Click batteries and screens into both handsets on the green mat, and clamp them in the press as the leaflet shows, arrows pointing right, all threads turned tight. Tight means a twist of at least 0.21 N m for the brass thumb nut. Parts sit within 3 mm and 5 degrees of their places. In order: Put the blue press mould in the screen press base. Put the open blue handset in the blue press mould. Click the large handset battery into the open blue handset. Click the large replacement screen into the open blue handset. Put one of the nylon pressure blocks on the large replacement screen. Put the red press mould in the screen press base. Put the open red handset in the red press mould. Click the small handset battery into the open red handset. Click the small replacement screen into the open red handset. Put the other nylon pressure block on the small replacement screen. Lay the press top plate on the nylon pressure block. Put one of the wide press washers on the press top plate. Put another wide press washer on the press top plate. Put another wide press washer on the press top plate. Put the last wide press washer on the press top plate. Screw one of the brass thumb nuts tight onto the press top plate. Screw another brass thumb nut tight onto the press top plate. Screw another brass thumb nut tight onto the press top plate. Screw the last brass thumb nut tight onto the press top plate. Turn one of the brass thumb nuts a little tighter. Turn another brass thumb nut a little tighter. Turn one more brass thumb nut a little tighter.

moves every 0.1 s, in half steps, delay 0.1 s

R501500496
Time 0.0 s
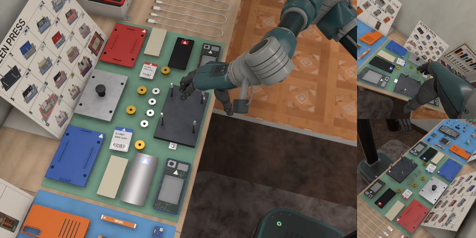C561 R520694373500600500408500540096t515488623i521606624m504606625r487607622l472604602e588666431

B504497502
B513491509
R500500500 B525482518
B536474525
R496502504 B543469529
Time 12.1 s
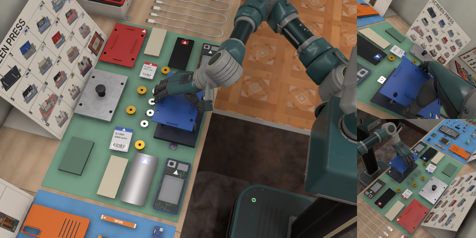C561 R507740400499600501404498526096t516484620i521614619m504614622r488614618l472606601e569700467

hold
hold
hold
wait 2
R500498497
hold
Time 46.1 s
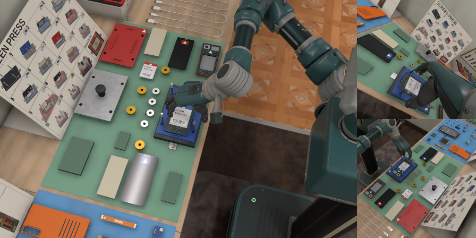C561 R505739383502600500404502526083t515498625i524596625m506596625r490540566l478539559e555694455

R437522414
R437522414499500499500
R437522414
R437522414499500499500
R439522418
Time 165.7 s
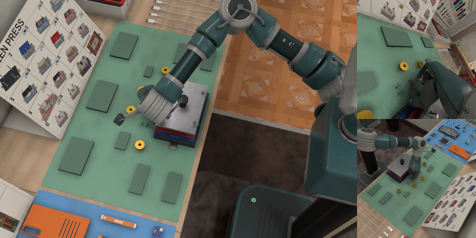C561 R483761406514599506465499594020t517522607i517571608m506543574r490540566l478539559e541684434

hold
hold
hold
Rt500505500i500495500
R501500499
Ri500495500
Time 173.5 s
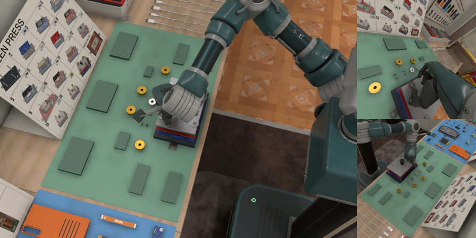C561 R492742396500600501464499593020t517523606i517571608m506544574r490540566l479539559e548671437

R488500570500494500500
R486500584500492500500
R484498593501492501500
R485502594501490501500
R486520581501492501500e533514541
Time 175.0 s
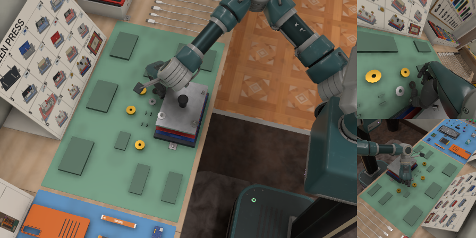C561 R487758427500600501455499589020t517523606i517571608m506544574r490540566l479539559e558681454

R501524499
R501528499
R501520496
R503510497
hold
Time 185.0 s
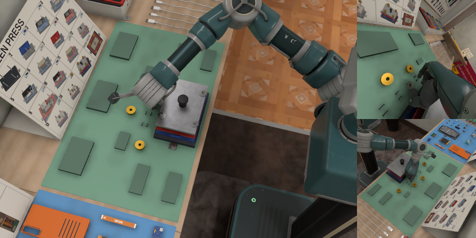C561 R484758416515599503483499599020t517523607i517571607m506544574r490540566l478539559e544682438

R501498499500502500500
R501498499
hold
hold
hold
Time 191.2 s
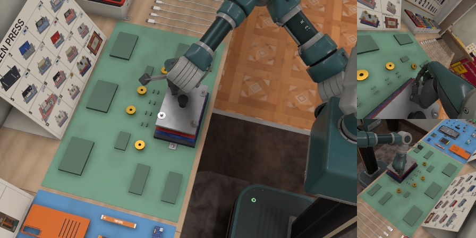C561 R500746421500600501484499599008t518530607i518562609m506544567r490542559l478540553e560674452

R501506499
hold
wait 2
Rt499501499i500497499
Rt499500500i500499500
Rt500499500i500501500
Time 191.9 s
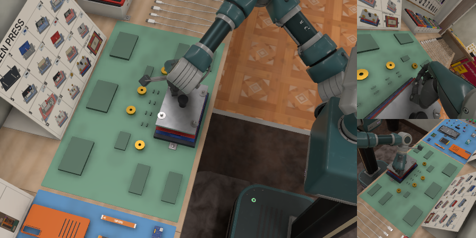C561 R499747421500600501484499599009t517529607i518562609m506544567r490542559l478540553e560674452

R503500497t500498500i500502500
Rt500497500i500503500
Rt500494500i499508500m500500503r500500502l500500502
Ri499509499m500500505r500498503
Rt499497499i498508499m500500506r500498504
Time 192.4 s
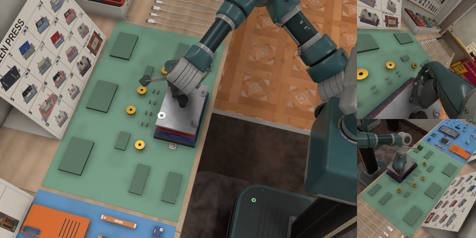C561 R500747421500600501484499599019t517523607i517571608m506544570r490541561l478540555e560674452

Ri499504499r500498503l500500502
R500498497i499500500m500500503r500500502
R500490497i500498500r500500502l500500502
R500476497r500500502
R503458497r500500502l500500502e513478498
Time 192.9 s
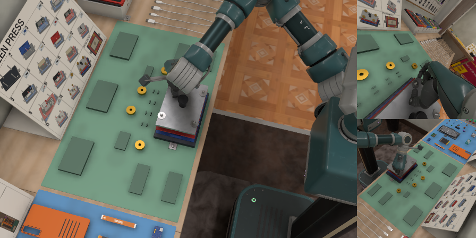C561 R499745421500600501484499599019t516523606i517571608m506543574r490540564l478540557e560673452

R503446497e515472498
R503442497l501499502
R501452499
R501468499
R501484499
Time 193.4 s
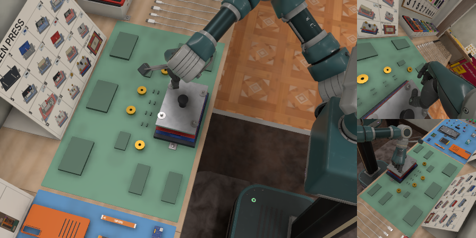C561 R500733421500600501484499599019t516523606i517571608m506543574r490540566l479539560e563668451

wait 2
R500500497
Rt501498504i500504506m500500504
Rt501489513i501514515m499503522
Rt502476517i502526516m498525542
Rt498469512i504529509m499549544
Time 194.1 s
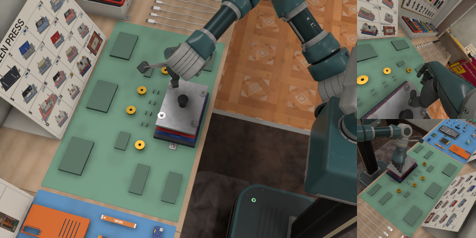C561 R499733421500600501484499599039t518513619i517586622m505547596r490540566l479539560e563667451

Rt499476505i505517503m501558529
Rt498488500i505506501m502538510
Rt499495499i504503500m501520501
hold
Rm500504500
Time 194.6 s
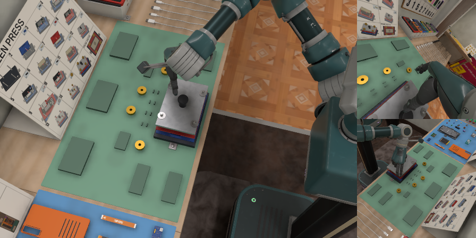C561 R499733421500600501484499599096t515488623i524605625m506605625r490540566l479539560e563667451

hold
hold
R487502491500480500500t500502501i500494501m500497500
R471508485500458500500t500508501i500489501m500492500
R458514478500438500500t500511501i500485501m500488500
R448516474499426501500t500514501i500488500m500488500
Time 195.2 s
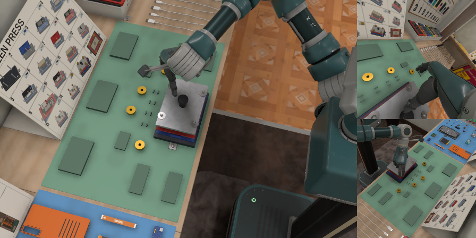C561 R495734419500600501465499594093t515491624i524597625m506601625r490540566l479539560e563669452

R440516471499416501500i500488500m500488500e508518518
R436516469499410501500i500488500m500488500
R436516469500408503500t500503498i500488500m500488500
R436518469500408503500t500508499i500495500m500488500
R438524471499412501500t500511500i500495500m500495500
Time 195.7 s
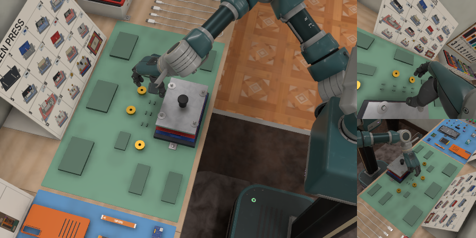C561 R479739412501600501410500543060t515505624i524578625m506582625r490540566l479539560e564676457

R442532475499418501500t500512500i500497500m500495500
R455542481500438503500t500504500i500496499m500497499
R470548486500458503500t501518497i499488498m500488497r500501498l500500498
R485546489499478501500t500502500i500499500m500498500r500500501l500499500
R494538495499490501500t501511499i499496500m500495500r500500499l500500499e493516499
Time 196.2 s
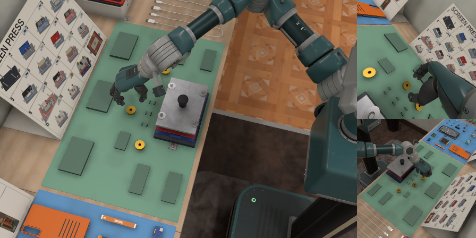C561 R467750407501600502401501487030t516524623i523568624m506570624r490540565l479539559e559687457

R500520497t499495501i500506501m500505502r500500501l500500501e497508500
Re500502500
hold
hold
R503518497
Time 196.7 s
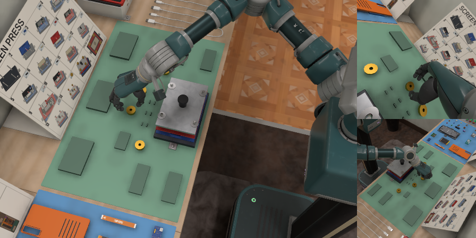C561 R467753407500600501401500486040t515520624i523574625m506574626r490540566l479539559e559687457

R501536499
R501540499
R501528499
R503514497
hold
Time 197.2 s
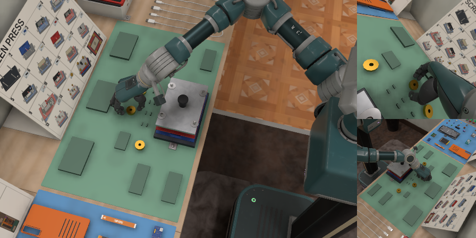C561 R467760407500600501401500486040t515520624i523574625m506574626r490540566l479539560e558690457

hold
Rt500505500i500495500m500495500
hold
Rt500505500m500494500
Rt500504500i500495500m500494500
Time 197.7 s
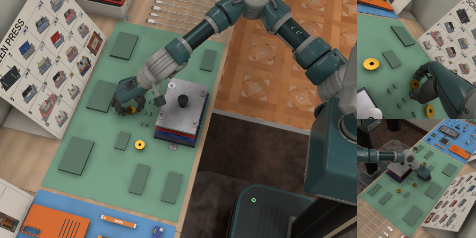C561 R467760407500600501401500486031t515524624i523570625m506570626r490540566l479539560e558690457

Rt500504500m500494500
Ri500495500m500494500
Rt500499500i500495500m500494500
Rt500501500i500499500m500498499
Rt501506498i500499499m500497498l500500499
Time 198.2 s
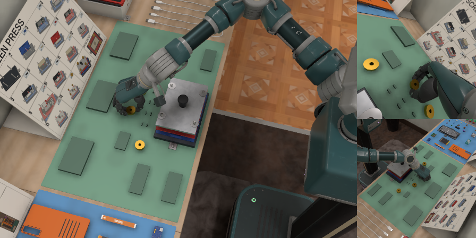C561 R467760407500600501401500486025t515524625i524564626m506564626r490540566l479539560e558690457

Rt501513497i500498499m500497498r500500497l501500497
Rt501514497i499496499m500496498
Ri499495499m500494498r500500497
Rt501511498r500500497l501500498
Rl501500498
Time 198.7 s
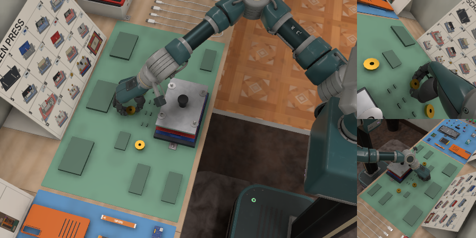C561 R467760407500600501401500486023t515527624i524565625m506565625r490540562l479539556e558690457

Rr500500497l500500498
Rr500500497l500500498
hold
R503490497t500511497r500501497l500501498
R501474499
R503448497
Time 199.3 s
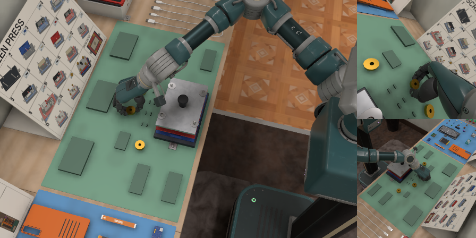C561 R467759407500600501401500486023t515527624i523565625m506565625r491541558l479540553e558690457

R504426496r499501499l500501499
R521416486500496500500
R548416471500490500500
R572432459500486500500r500501499l500501499e539464516
R584450455500486500500
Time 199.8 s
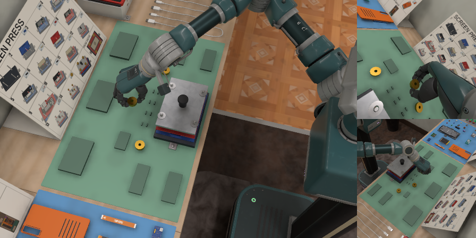C561 R475739403499600501402499480023t515528624i523565625m506565626r490542557l478541551e565681459

R580474456501486499500
R570490461500488497500
R552506469499492499500
R533516481499494499500
R516518488
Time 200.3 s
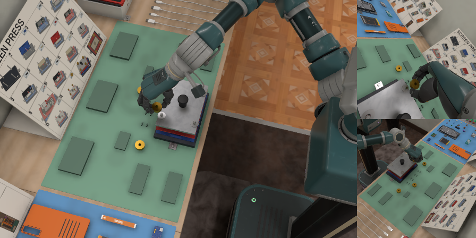C561 R491737395499600501404500472023t515528624i523565625m506565626r490542556l478542551e571679463

hold
hold
hold
R503502500
R504504501
R506506500
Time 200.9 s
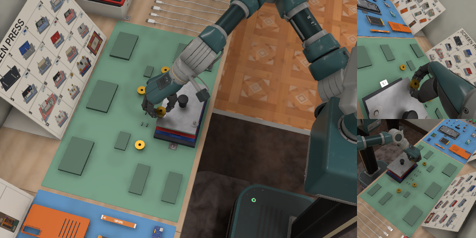C561 R492739394500600501404500471023t515528624i523565625m506565626r490542556l478542551e571680463

R503506497
R500506497
R500506497
hold
R503502497
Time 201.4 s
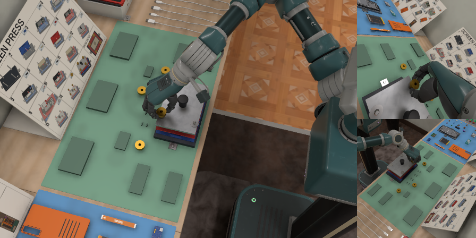C561 R492741394500600501404500471023t515527624i523565625m506565626r490542556l478542551e570681463

hold
hold
R501502499
R501504499
R501504499
R501502499
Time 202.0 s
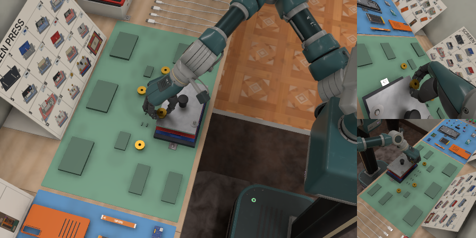C561 R492741394500600501404500471023t515527624i523565625m506565625r490542556l478542551e570681463

hold
hold
R503502497501538499500
R503500497501578499500
R501500496503602500500
R501500496501608501500
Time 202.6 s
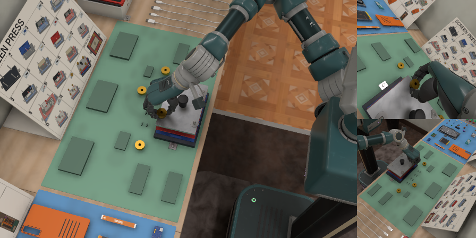C561 R492741394500600501400500505022t515528624i524565625m506565626r490542556l478542551e565677457

R501498496501612501500
R501498499501614501500
R501500496503614500500
R503500497503612500500e440492414
R503500497501612499500e454474408
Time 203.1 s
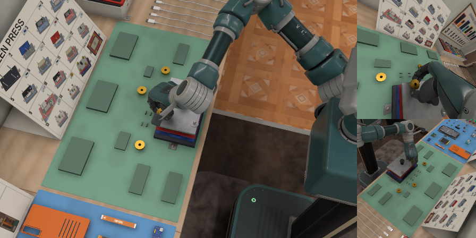C561 R492741394499600500450499586022t514527624i524565625m506565626r490542556l478542551e548672437

R503498497500614500500
R501498496501614501500e463508434
R501500499500612500500
R503500497500610500500
R503500497500610500500t503511498r500501500
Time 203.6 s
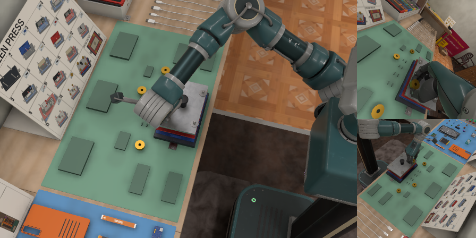C561 R492742394500600501555500584023t514527624i524565625m506565626r490542556l478542551e540674423

R500500497500612500500
R500500497500612500500e492526500
R501500499500612503500
R501500499500612503500
R501500499499612501500
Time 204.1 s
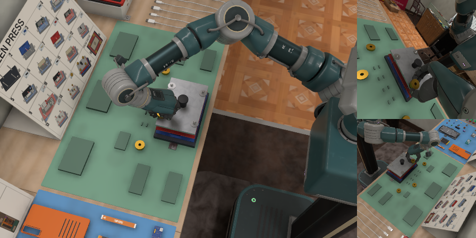C561 R492742394499600501600501499022t516528624i524565625m506565626r490543556l478542551e538680425

R501500499500612500500
R501500499499612501500
R501500499499612501500
R501500499499612501500
R501500499499612501500
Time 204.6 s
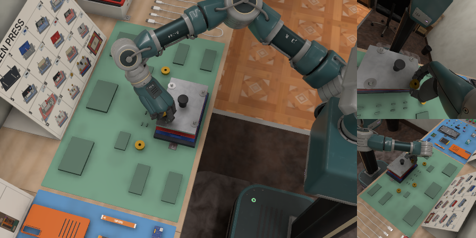C561 R492742394500600502553501415022t516528624i524565625m506565626r490543556l478542551e549679443

R503500500499612501500
R503500500500610503500
R501500499500610503500t500510497
R503500497500610503500
R503500500499580501500
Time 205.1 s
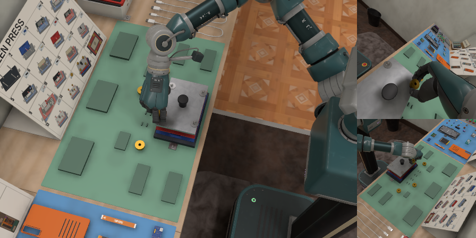C561 R492742394501600501467501406022t516528624i524565625m506565626r490543556l478542551e567666454

R501498499499538501500
R501500499t501509498m500494498
R501500499501500501500t501507499i500497499m500496499
hold
R501500499501502501500t500503499i500499499m500498499
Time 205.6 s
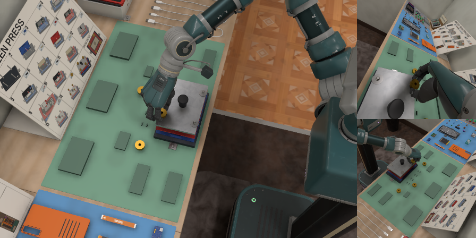C561 R492742394500600501443501418023t515527624i524565625m507565626r490543556l478542551e570662452

R501500496500504500500t500500499i499500500m500500499
R501500496500506500500t500499500i499501500m500501500
R501500496500506500500t500498500i500502500m500502500
R501500496503474500500t500498500i500503500m500503500
R501498496503428500500t500496500i500504500m500504500
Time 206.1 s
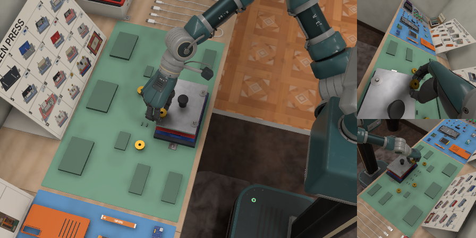C561 R492742394500600502446501416028t515525624i524567625m507567626r490543556l478542551e569662452

R501500499500398500500t500495500i500505500m500506500r500498503l500498504
R501500499499388499500r500497504l500499503
R503500497501384499500t500499500r500499505l501498506
R503498494501384499500r500499503
R503498494501386499500l500500503
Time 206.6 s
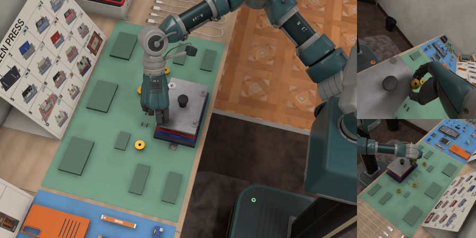C561 R492742394499600502529502404037t515520624i524572625m507573626r490541561l478540555e553680448

R503498497501386499500r500500502l500500502e431520419
R504500498501386499500r500500502l500500502
R504498496501386499500l501499502
R503498497501386499500r500500502
R503498497504384498500r500500502e471494436
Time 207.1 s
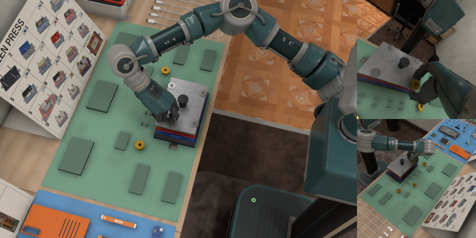C561 R492742394499600500596501473037t515521624i524572625m507573626r490540564l479539559e539683430

R503500497504384498500r500500502e484476446
R503498497503386500500
R501498499503386500500e506462476
R501498499503386500500e515448481
R501498499503386500500
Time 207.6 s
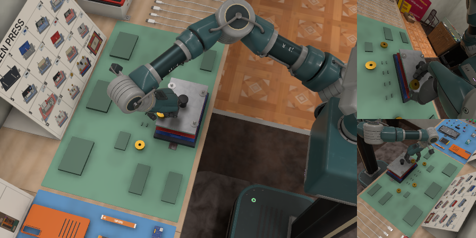C561 R492742394499600501573500568037t515521624i524572625m507573626r490540566l479539559e539674422

R501498499501388499500e525460517
R501498499501388499500
R501498499501388499500
R501500496500386500500
R500500497499386499500
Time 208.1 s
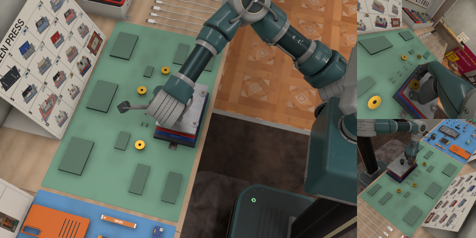C561 R492742394500600501481499598037t515521624i524572625m507573626r490540566l479539559e548667432

R501498499500388500500
R501498499500388500500
R501498496500388500500
R501498496499388499500
R501500499497394500500
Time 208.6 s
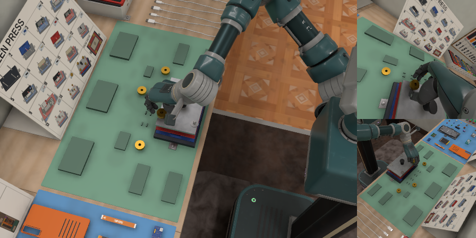C561 R492741394500600502404500526037t515521624i524572625m507573626r490540566l479539559e563671453

R500500500499402501500e553542561
R500500500499420501500
R500498497499454501500
R500500497497484500500
R500500497
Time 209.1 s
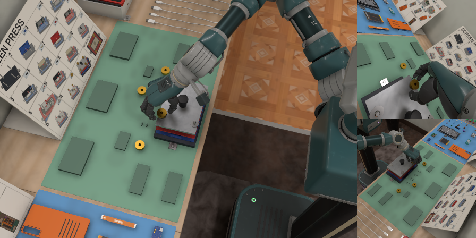C561 R492742394499600502405500470037t515521624i524572625m507573626r490540566l479539559e570678462

hold
Rt500504500i500497500m500495499
R501500499500502500500t500509500i500491500
R500500497500504500500t500504500i500491500m500495500
R500500497500504500500t500499500i500496500m500496500
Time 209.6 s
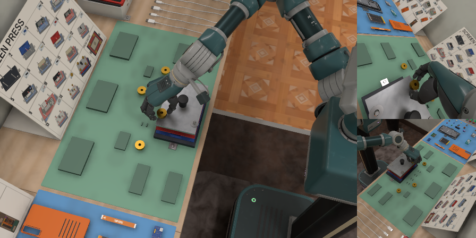C561 R492742394499600501404500471028t515525624i524567625m507569625r490540566l479539559e570678462

R500498497500504500500i500497500m500496500
R500498497500504500500t500502500i500499500
R503500497501516499500t502522494i498490497m499492497r500500499l500500499
R503500497501550499500t504539484i497482493m499485493r500500497l500500497e478500486
R501500499500584500500t506547476i496477490m499481490l501500497
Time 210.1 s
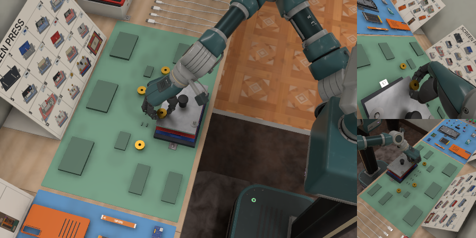C561 R492742394500600501401501488021t514527624i523563625m506564624r490540565l479539558e568677460

R499498499501602501500t506544478m499481490r500500497
R500498500503610500500t507544478i497475490m499479490r500500497l501501497
R500498500503612500500t506541480i499476490m499481491
R501498501503612500500t505538483i501478492m499483493r500500497e437472411
R504498501501612501500t503533486i501483493m498487494r500500497l500500498e444474409
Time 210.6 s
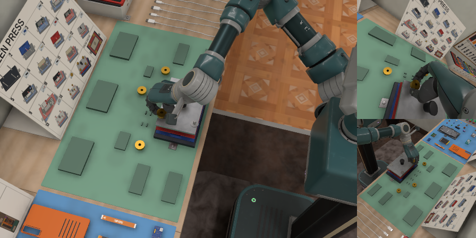C561 R491742394500600500432500574020t516528624i520562625m506563624r491540560l479540554e553671443

R504498501501612501500t501528490i501486495m499490496l500500498
R503500500501612501500t500523493i498490497m500492497r499501497l500500498e454502426
R504500498501612499500t500519495i499492498m500494498l500501498
R506498497500610500500t500517495i499493498m500495498e463518445
R504500498500610500500t500514496i499493498r500501499l500501499
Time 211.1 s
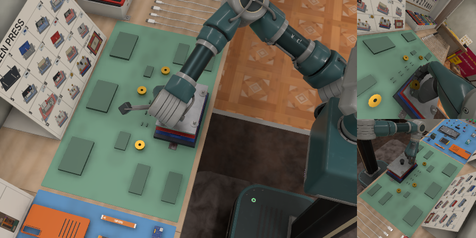C561 R492742394500600501526499597021t515527624i524562625m506564625r490541557l479541551e542672425

R506500497501610501500t500513497i499494498r500502499l500501500
R506500497500610500500t501515496i499493498
R506500497499610501500t502520494i499491497m500491497l500501500
R504500496499610501500t502522493i498490496m500491496e495524509
R504500496499610501500t502524492i498488496m500489496
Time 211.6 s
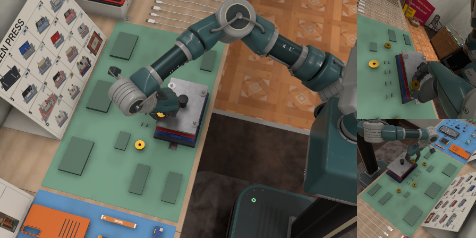C561 R493742394500600501591500541021t514527624i524561625m506564624r490543556l478542551e538679423

R503500494499612501500
R503500494499612501500t502526492i498488496m499488496
R501500496499610501500
R500500494499610501500t502524492e542492567
R500500494499612501500t502522493i498490497m500491496
